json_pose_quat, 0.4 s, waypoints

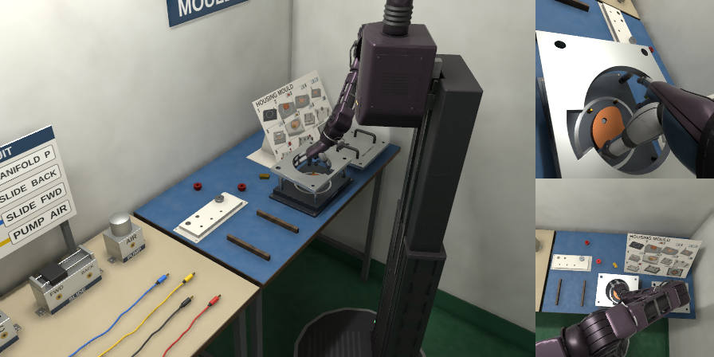R 211 -294 100, -13 -1 -99, 99 7 -13, 73, tips 20 -10 104, 22 122 79, 5 28 69, -13 121 81, -15 27 61. Base. Camera 238 1174 1070, 8 -82 -57, -100 -10 0
{"arm": {"position": [0.211, -0.294, 0.100], "rotation": [0.045, -0.679, -0.731, 0.048], "gripper": 0.073, "thumb": [0.020, -0.010, 0.104], "index": [0.022, 0.122, 0.079], "middle": [0.005, 0.028, 0.069], "ring": [-0.013, 0.121, 0.081], "little": [-0.015, 0.027, 0.061]}, "base": [0.000, 0.000, 0.000]}

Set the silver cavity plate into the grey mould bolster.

{"arm": {"position": [0.204, -0.307, 0.094], "rotation": [0.042, -0.680, -0.731, 0.047], "gripper": 0.081, "thumb": [0.021, -0.028, 0.095], "index": [0.023, 0.129, 0.069], "ring": [-0.017, 0.127, 0.073], "little": [-0.015, 0.028, 0.061]}}
